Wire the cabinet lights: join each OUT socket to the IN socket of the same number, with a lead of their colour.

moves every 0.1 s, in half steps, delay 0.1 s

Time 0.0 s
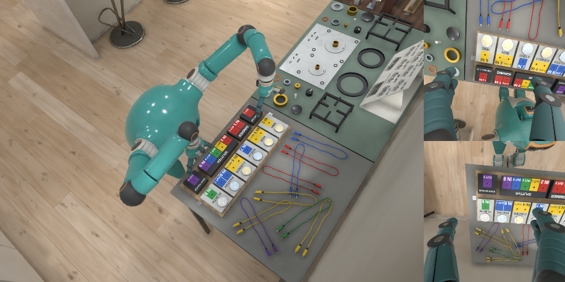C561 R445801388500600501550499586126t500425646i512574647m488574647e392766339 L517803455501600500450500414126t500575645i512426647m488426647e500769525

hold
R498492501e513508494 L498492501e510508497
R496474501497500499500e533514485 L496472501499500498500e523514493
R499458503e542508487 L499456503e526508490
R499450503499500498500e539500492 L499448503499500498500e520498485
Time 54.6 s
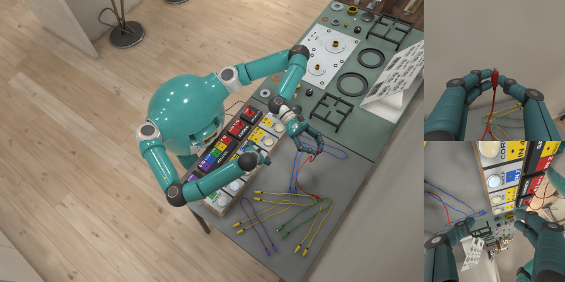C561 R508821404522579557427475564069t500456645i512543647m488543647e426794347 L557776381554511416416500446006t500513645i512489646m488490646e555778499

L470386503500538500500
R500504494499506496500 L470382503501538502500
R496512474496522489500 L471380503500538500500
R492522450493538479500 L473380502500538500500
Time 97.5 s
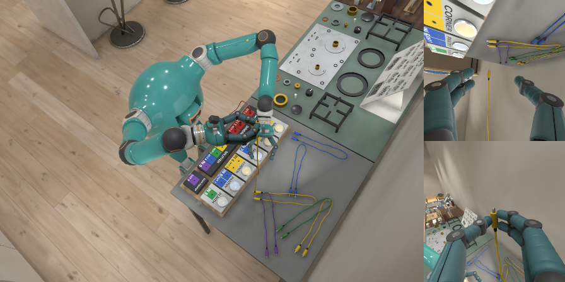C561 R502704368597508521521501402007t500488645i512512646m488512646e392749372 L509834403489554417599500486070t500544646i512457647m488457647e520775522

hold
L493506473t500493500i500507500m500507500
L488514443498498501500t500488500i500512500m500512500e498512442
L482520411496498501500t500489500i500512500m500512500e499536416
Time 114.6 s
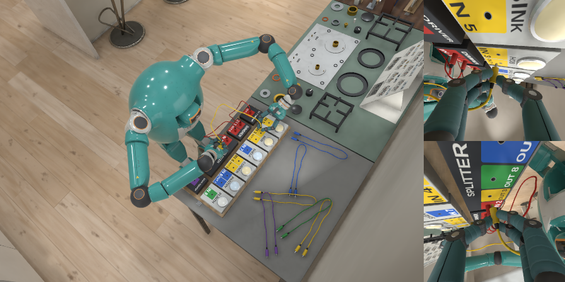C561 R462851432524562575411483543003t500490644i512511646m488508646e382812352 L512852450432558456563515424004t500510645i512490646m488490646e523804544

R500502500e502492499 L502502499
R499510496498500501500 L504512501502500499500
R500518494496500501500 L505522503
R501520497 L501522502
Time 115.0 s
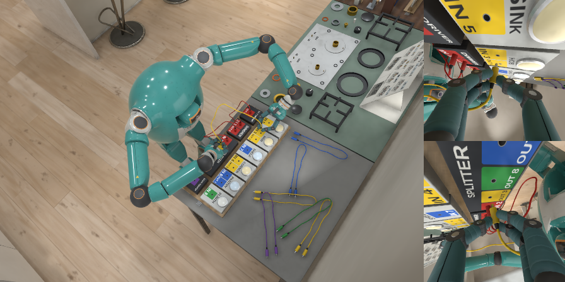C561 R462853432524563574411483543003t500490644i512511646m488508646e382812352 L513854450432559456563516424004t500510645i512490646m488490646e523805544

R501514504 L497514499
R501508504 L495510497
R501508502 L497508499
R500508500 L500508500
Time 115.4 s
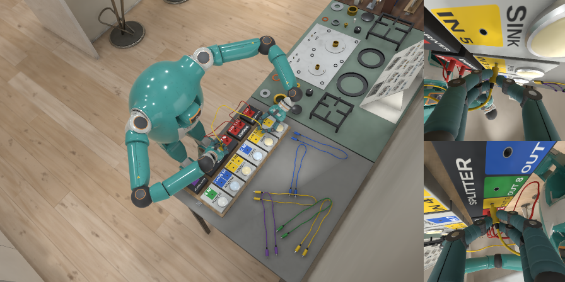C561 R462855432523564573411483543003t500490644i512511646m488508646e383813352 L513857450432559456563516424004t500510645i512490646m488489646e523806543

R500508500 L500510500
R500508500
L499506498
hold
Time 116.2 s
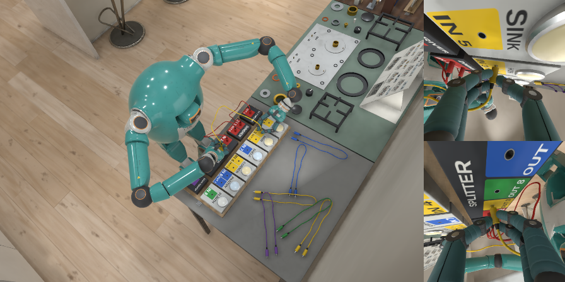C561 R462856432524563574411483543003t500490644i512511646m488508646e383814352 L512858450432559456563516424004t500510645i512490646m488489646e523806543

R501518502 L500516500
R501520502 L499520498
R500524500 L497522499
hold
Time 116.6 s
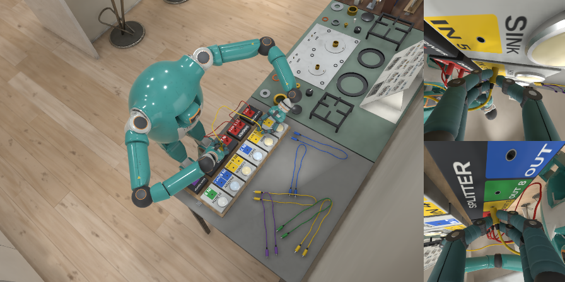C561 R463857433524563574411483543003t500490644i512511646m488508646e383814353 L512859450432558456563516424004t500510645i512489646m488489646e523807543

R500516500499500503500
hold
hold
hold
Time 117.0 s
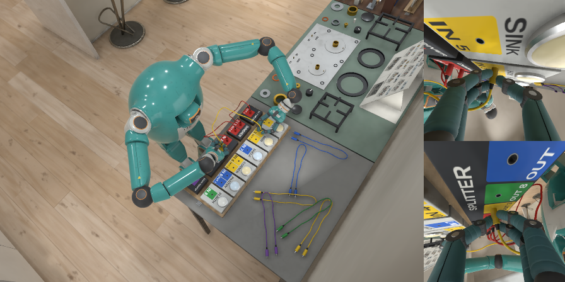C561 R463858433524563574411483543003t500490644i512511646m488508646e383815353 L512859450432558456563515424004t500510644i512489646m488489646e523807543

hold
hold
hold
hold
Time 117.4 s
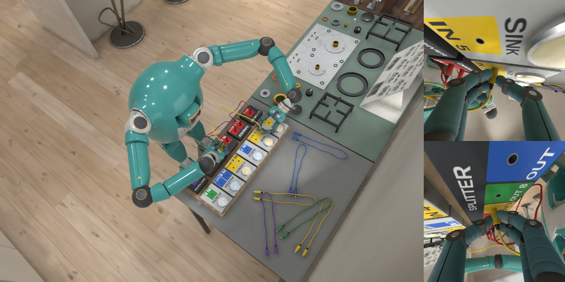C561 R463858433524563574411483543003t500490644i512511646m488508646e383815353 L512859450432558456563516424004t500510644i512489646m488489646e523807543

R499504498 L500506500
R499496496 L503498501
R499496498 L503496501e500488500
hold
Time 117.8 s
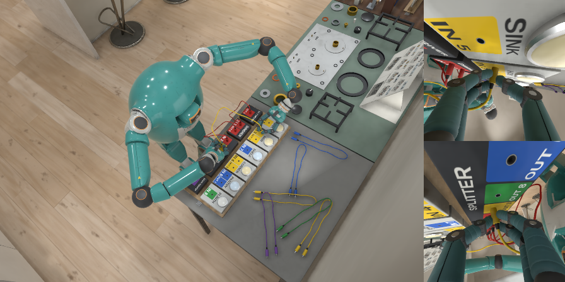C561 R463858432523564573412482543003t500490644i512511646m488508646e383815352 L513859450432559456563516424004t500510644i512489646m488489646e523807543

hold
L500498500
hold
hold
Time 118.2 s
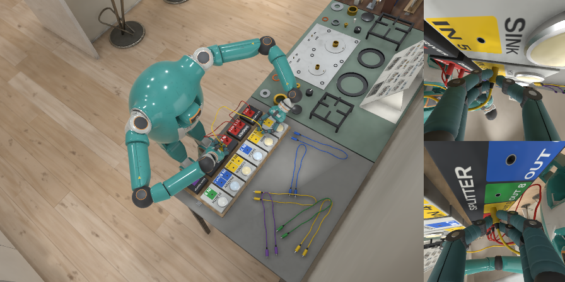C561 R462858432523564573412483543003t500490644i512511646m488508646e383814352 L513859450432559456563516424004t500510645i512490646m488489646e523806543

Rt500512495i500490496m500491496 Lt500492497i500507498m500506498
Rt500502498i500498498m500500498 Lt500499500i500501500m500500501
Rt500491501i500507500m500510501 L500500500t500501500i500499500m500499500
R499500498t500488502i500510501m500514501 Lt500502499i500497499m500498499
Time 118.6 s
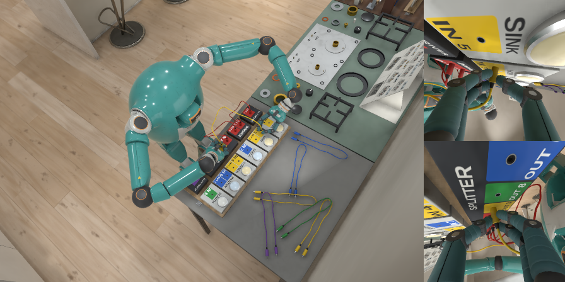C561 R463858432523564573411483543004t500489644i512512646m488508646e383814353 L513859450432559456563516424005t500511645i512489647m488489647e523806543

R499502498t500488502i500511501m500513501 Lt500504499i500497499m500497499
Rt500494500i500506500m500507500 Lt500509500i500492500m500492500
Rt500498500i500502500 Lt500509500i500492500m500491500
hold
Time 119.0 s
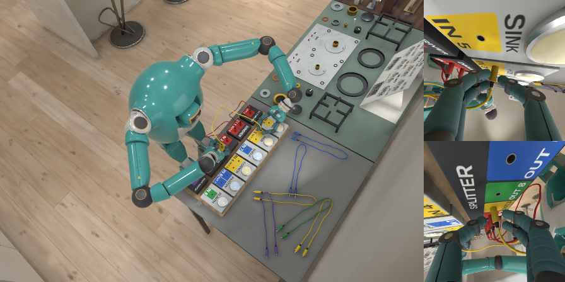C561 R463857432523564573411483543028t500477645i512522646m488522646e383814352 L513858450432559456563516424018t500518645i512483646m488483646e523806543

Lt500503500i500497500
Lt500502501
hold
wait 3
R498488494 L506486505
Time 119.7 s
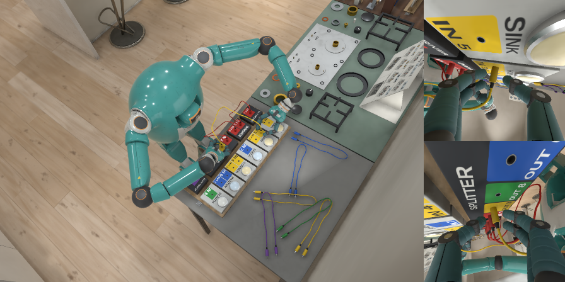C561 R463857432523564573411483543028t500477646i512522647m488522646e383814353 L513859450432559456563516424028t500523646i512479646m488478646e523806543

R495462483 L516462510
R493434471e479458492 L528434514
R489410459e475446493 L536410520
R497398457e480448496 L540396513
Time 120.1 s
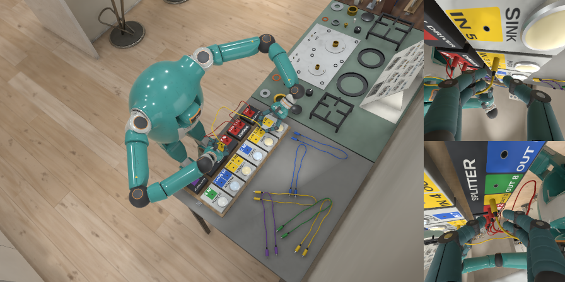C561 R462849428523564573412483543028t500477646i512522647m488522646e381810352 L516851452432559456563516424028t500523646i512479646m488478646e523802544

R513394460e500454500 L541392497
R523406467e515464501 L536408487
R524426476e520474502 L529428485
R517454486 L517454488
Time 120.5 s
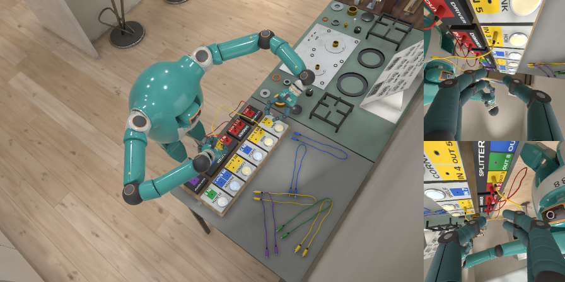C561 R464825419523564573411483543028t500477646i512522647m488522646e381798351 L525826452432559456563516424028t500523646i512479646m488478646e523794540

R507480496 L506478494
R500498500
hold
hold
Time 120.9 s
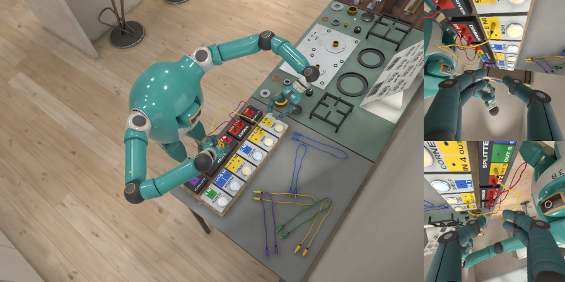C561 R465821418523564573411483543028t500477646i512522647m488522646e382797352 L527822451432559456563516424028t500523646i512479646m488478646e523793538

hold
hold
B500500499
B502501494
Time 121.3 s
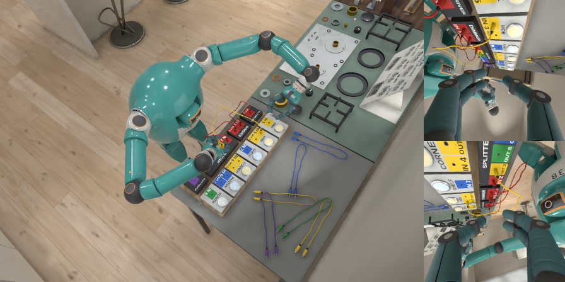C561 R465821418523564573411483543028t500477646i512522647m488522646e381797352 L527822451432559456563516424028t500523646i512479646m488478646e523793538

B504502485
L502502499 B507503474
L502502499 B509504464
B512505455
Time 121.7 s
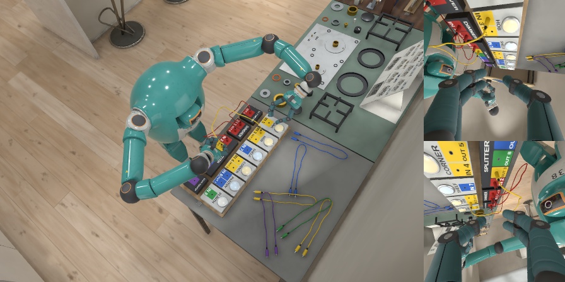C561 R463821414527564572414483548028t500477646i512522647m488522646e377797352 L527822443430559460559516421028t500523646i512479646m488478646e527793532

B514506447
B516507440
B517508434
B519508428
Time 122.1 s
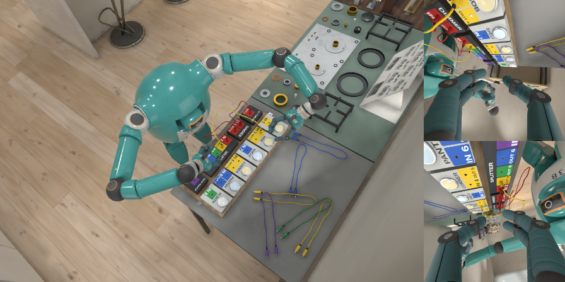C561 R457821401539564566423483562028t500477646i512522647m488522646e362797355 L524822420424559473544516412028t500523646i512479646m488478646e539793509

B520508425
B521508422
B521508421
B521508421
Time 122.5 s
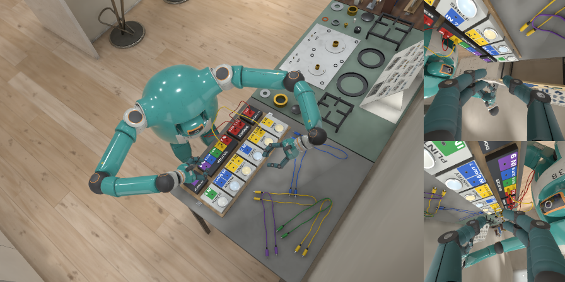C561 R444821386553564555440483578028t500477646i512522647m488522646e342797363 L514822389420559491523516404028t500523646i512479646m488478646e549793473

B520508424
B519508426
B518508431
B517507437
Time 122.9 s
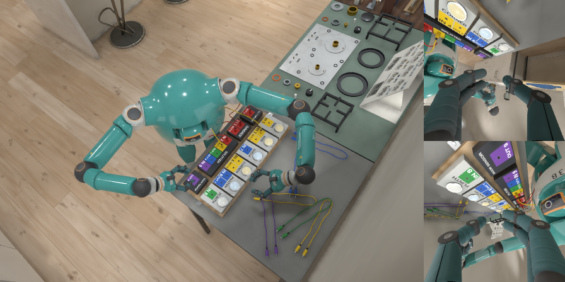C561 R428821375565564542459483590028t500477646i512522647m488522646e323797376 L497822361420559510500516401028t500523646i512479646m488478646e550793435

B515506443
B512505452
B510505460
B508504469
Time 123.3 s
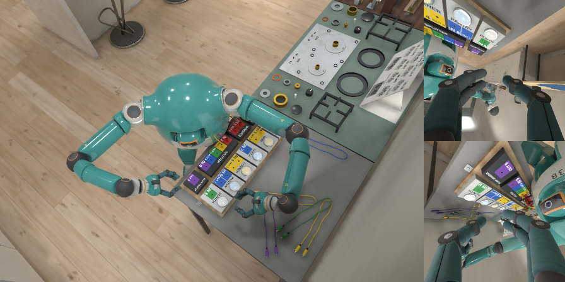C561 R416821369571564530475483595028t500477646i512522647m488522646e311797388 L481822344422559523484516403028t500523646i512479646m488478646e545793406

B505503479
B502501490
hold
hold
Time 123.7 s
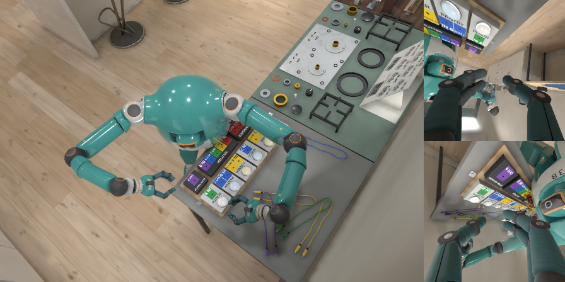C561 R411821368572564527480483596028t500477646i512522647m488522646e307797394 L475822339424559527478516404028t500523646i512479646m488478646e542793395

hold
hold
hold
hold
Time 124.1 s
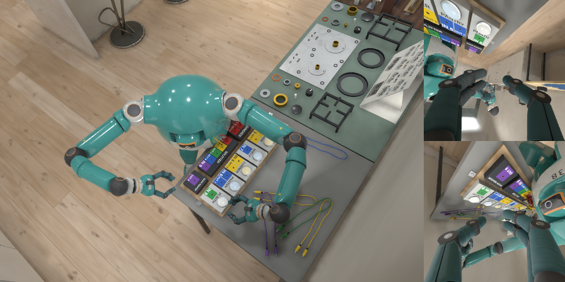C561 R411821368572564527480483596028t500477646i512522647m488522646e307797394 L475822340424559527479516404028t500523646i512479646m488478646e542793396

Rt500495500i500505500m500505500 L514506485488508495500
Rt500489500i500511500m500511500 L530512469474518490500
L544518454462526487500
Rm500506500 L554522445457532482500
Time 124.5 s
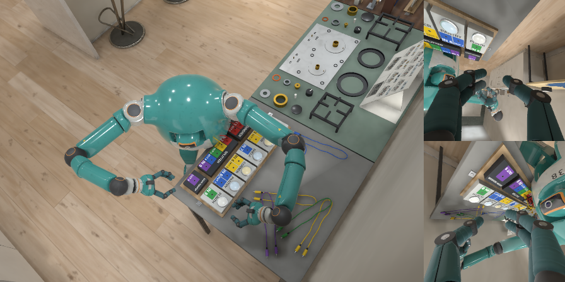C561 R411821368572564527480483596042t500470646i512529647m488529646e307797394 L480824335429566525470505405028t500523646i512479646m488478646e540793394

L557524440456538480500
L557524440457540478500
L555528443459542477500
L556528444461546477500
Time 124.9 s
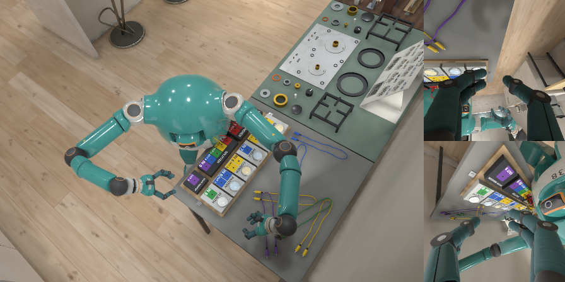C561 R411821368572564527480483596050t500466646i512533647m488533646e307797394 L493830322447582519444482419028t500523646i512479646m488478646e531792386

L549534449463548476500
L542544453467548475500
L534554462470548472500
L528564470472550471500
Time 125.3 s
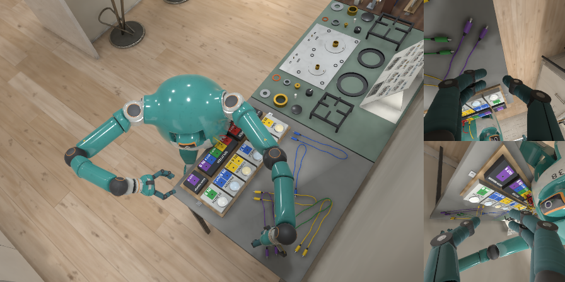C561 R411821368572564527480483596050t500466646i512533647m488533646e307797394 L504839312469594512416478451028t500523646i512479646m488478646e521792380

L521574479476550472500
L514578485481550473500
L509572489486544475500
L506558492489536478500
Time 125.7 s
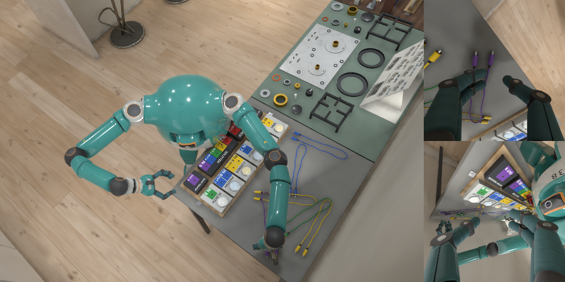C561 R411821368572564527480483596050t500466646i512533647m488533646e307797394 L509855307492600504401493489028t500523646i512479646m488478646e522796380

L503534497494520487500
L502510499497506497500
L500500500
hold
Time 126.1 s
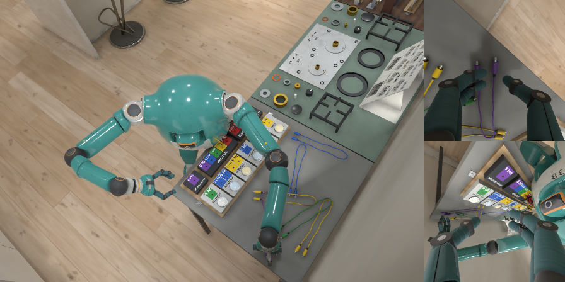C561 R411821368572564527480483596050t500466646i512533647m488533646e307797394 L509861306500600500400500502028t500523646i512479646m488478646e523799380

hold
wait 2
L500520494t500498499
L499540490500502500500t500494498i500503499m500503499
L497544490t500497500i500502501m500502501
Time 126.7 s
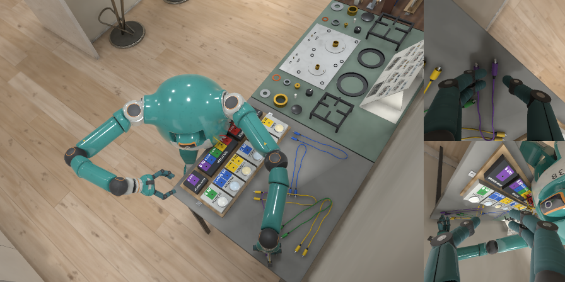C561 R411821368572564527480483596050t500466646i512533647m488533646e307797394 L509864306500600500400500502027t500522645i512479646m488478646e522799380

L499530492t500497500i500502500m500502500
L499526498t500491497i500507498m500507498
L500522500t500499500i500502500m500502500
L500512500t500494498i500505499m500505499
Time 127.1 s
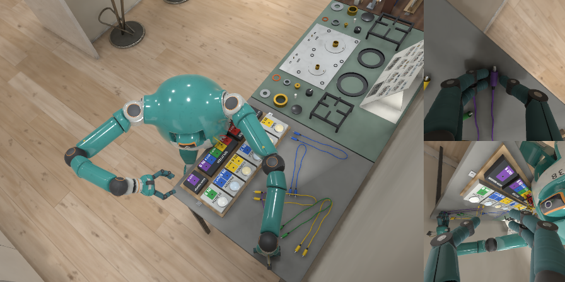C561 R411821368572564527480483596050t500466646i512533647m488533646e307797394 L509871304500600500400500503015t500515643i512484645m488483645e519804378

Lt500505502i500497502m500498502
Lt500505502i500496502m500497502
Li500495502
Lt500505502i500495502m500497502
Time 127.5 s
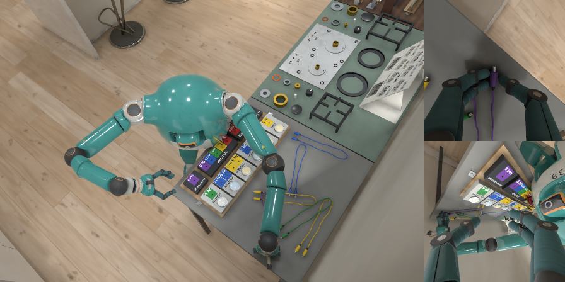C561 R411821368572564527480483596050t500466646i512533647m488533646e307797394 L509871304500600500400500503016t500517645i512484646m488483646e519804378

Li500495502m500497502
Lt500499501i500501501m500502501
Lt500497501i500503501m500504501
Lt500496500i500504500
Lt500495500i500505500m500506500
Lt500494500i500506500m500506500
Lt500495500i500505500m500506500
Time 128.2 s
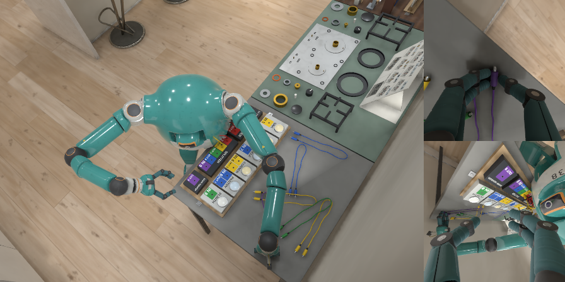C561 R411821368572564527480483596050t500466646i512533647m488533646e307797394 L509870304500600500400500503011t500514646i512487647m488486647e519804378

Lt500498499i500502499m500502499
Lt500495497i500504498m500504498
Lt500492496i500506497m500506497
Lt500491496i500507497m500507497
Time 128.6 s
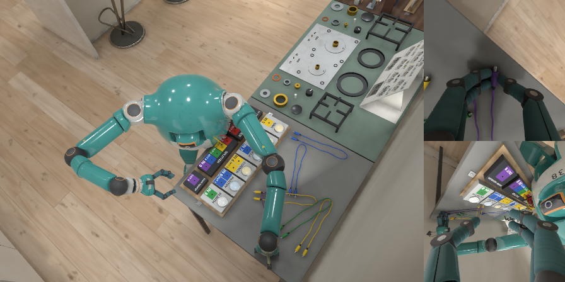C561 R411821368572564527480483596050t500466646i512533647m488533646e307797394 L509870304500600500400500503009t500514646i512488647m488487647e519804378

hold
Lm500506498
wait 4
Rt500492500i500508500m500508500 L501488502t500488495i500510497m500509497
Rt500490500i500510500m500510500 L499466503496500499500t500484493i500512495m500512495
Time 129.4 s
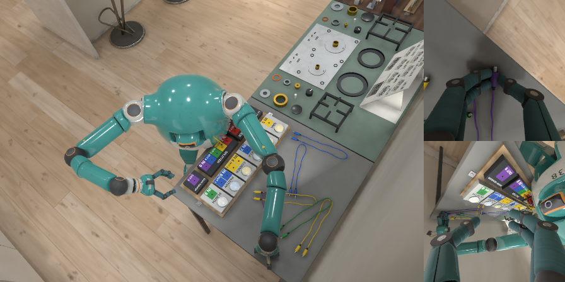C561 R411821368572564527480483596050t500466646i512533647m488533646e307797394 L509870304500600500400500503008t500513645i512488646m488488646e520804378

L493444504484500501500i500513495e549456529
L490436514473500500500m500512495
L487434519469500501500
L483424520461500502500
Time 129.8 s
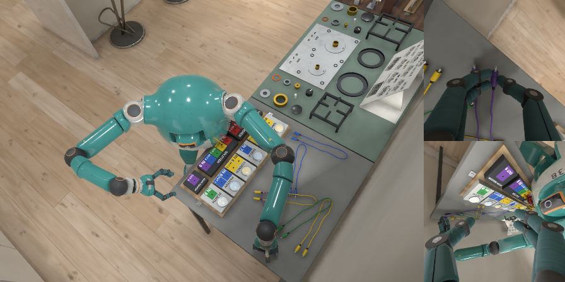C561 R411821368572564527480483596069t500457646i512542647m488542646e307797394 L507858306500599485400501503007t500512645i512489646m488488646e529796384

L479410521451500503500
L477396526444502503500
L474388529442502502500
L472384530440500502500
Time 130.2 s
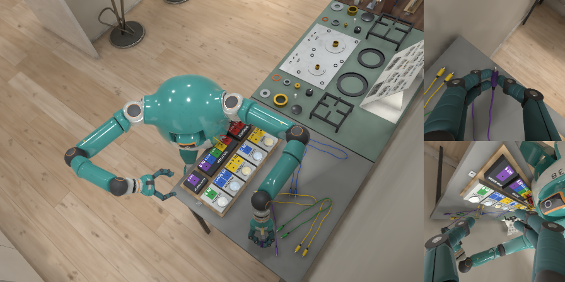C561 R411821368572564527480483596069t500456646i512543647m488542646e307797394 L503837310499586449400500503007t500512645i512489646m488488646e544787400

L471386528438500503500
L471388526438502503500
L472386526437500501500
L472386526435500502500
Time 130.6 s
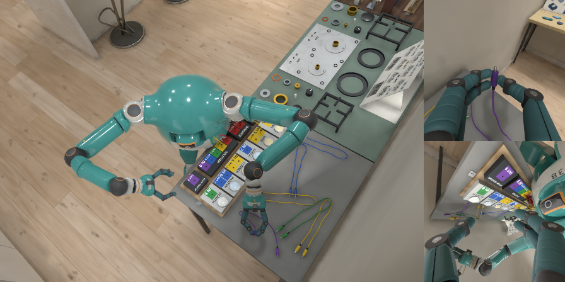C561 R411821368572564527480483596069t500456646i512543647m488542646e307797394 L497810315497553415400500503007t500512645i512489646m488488646e553782415

L469388527435500502500e507492523
L465388530446506502500
L464386530468518504500
L464386532486528502500
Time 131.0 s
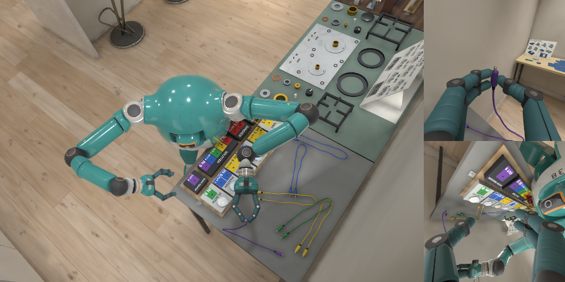C561 R411821368572564527480483596069t500456646i512543647m488542646e307798394 L489784322493513401400500507007t500512645i512489646m488488646e555780421

L461386536496532501500
L457388537500534500500
L457388537500536500500
R507506496498508501500 L461388536500536500500e493476504
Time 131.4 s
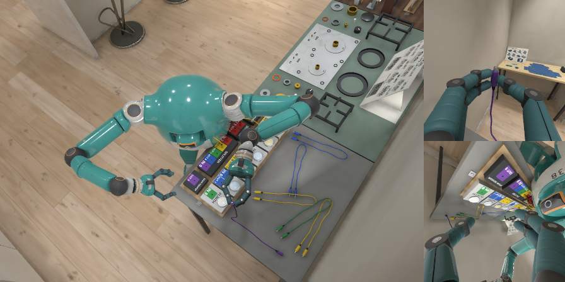C561 R411821368572564527480483596069t500456646i512543647m488542646e307797394 L480759330470510405405500530007t500512645i512489646m488488646e556775427

R524516490494524500500 L462384533500536500500e487472492
R538526486487540500500 L465384530500536500500
R546534481484552497500 L467384527500538500500
R548528480484552495500e499468504 L472390524500534500500
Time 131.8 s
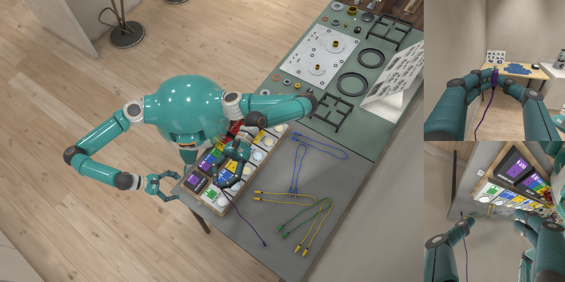C561 R417826365576565506501489599069t500456646i512543647m488542646e306796395 L471733337446510417416500555007t500512645i512489646m488488646e553770426

R541524485487542493500e509466495 L478412517500528500500
R536520487489536493500e515478487 L485426513498522501500
R532522490491534492500e521506479 L487434511498520501500
R534520489489534493500e526538469 L487438511498518501500
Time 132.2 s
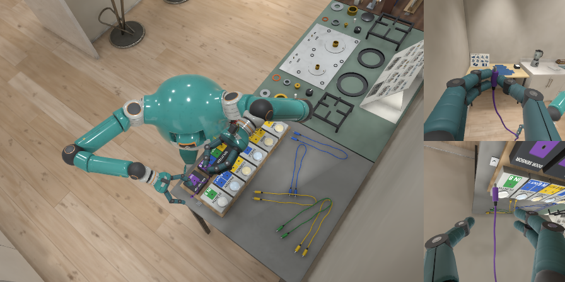C561 R427831361576561477532497595069t500456646i512543647m488542646e308791394 L467714341430510429429500570007t500512645i512489646m488488646e546765416

R536522487489534491500 L488448508501514502500
R525512486491526492500 L495470504501508502500
L499486503
L501498502498500501500
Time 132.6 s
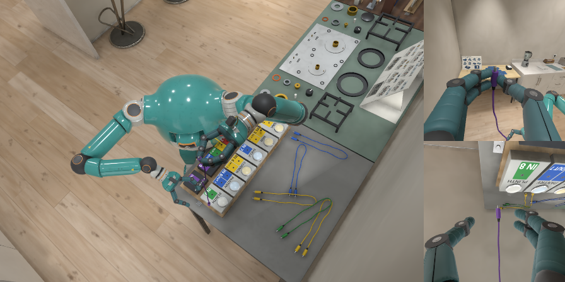C561 R433834359572555458550500587069t500456646i512543647m488542646e315800387 L465705343424509436436500577007t500512645i512489646m488488646e541760411

hold
hold
hold
R500500500
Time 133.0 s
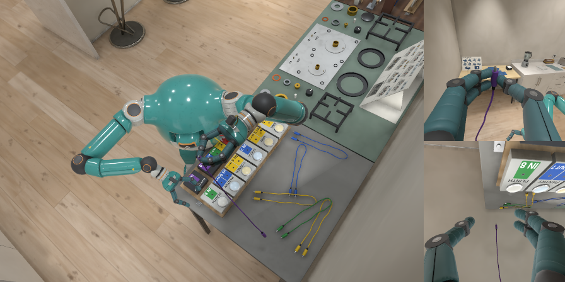C561 R432834359572555458550500586069t500456646i512543647m488542646e315801387 L464705343424509436436500576007t500512645i512489646m488488646e541760411

hold
hold
hold
hold
